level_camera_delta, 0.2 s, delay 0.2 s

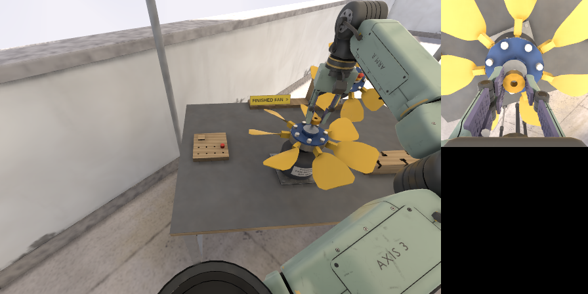R 300 312 468, 0 100 0, 96 0 -30, 30. Base. Camera 559, 0 69 73, 100 0 0

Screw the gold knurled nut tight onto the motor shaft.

R500510499500500500489 B500500500
